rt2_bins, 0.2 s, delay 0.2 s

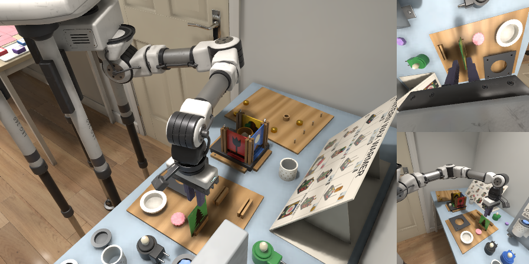R 533 -423 138, 0 0 -100, -89 46 0, 19. Base. Camera 647 -860 754, -15 73 -66, 99 13 -8

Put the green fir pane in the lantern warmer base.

0 128 129 113 128 128 128 211 128 128 128
